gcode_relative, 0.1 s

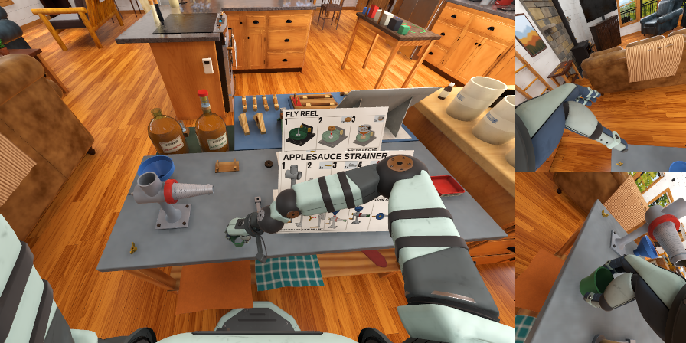R 365 61 51, 0 0 -100, 27 96 0, 28, tips 13 18 104, 20 59 105, 6 58 105, -9 36 47. L 407 445 571, 40 28 -87, 57 -82 0, 81, tips 13 10 103, 18 -89 104, 3 -89 105, -11 -90 102. Base. Head 0 50. Camera 132 1 679, 64 0 -77, 0 -100 0

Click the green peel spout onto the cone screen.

T1 G91 G1 X2.5 Y1.4 Z2.2 A1.0 B2.0 C-1.5 S13.1
